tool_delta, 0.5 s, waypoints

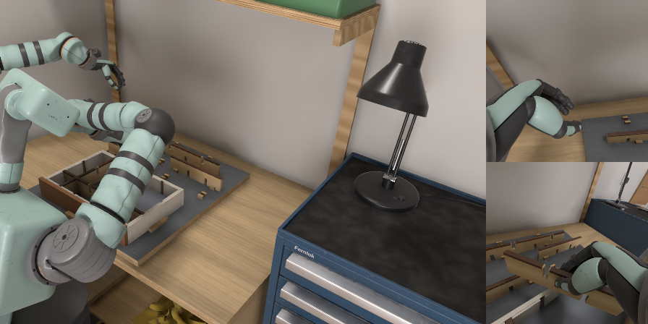R -283 689 1150, 4 86 51, 100 -1 -7, 3, tips 13 31 105, 18 46 106, 4 47 105. L -367 604 1416, 53 84 -12, -23 0 -97, 22, tips 13 -22 105, 18 -57 105, 3 -57 105. Base. Camera 839, 4 52 85, 100 -8 0

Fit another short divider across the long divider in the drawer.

R419500462468496553497t502515494i499489496m500495497 L500500500500500500501t500500500m500500500 B500500500
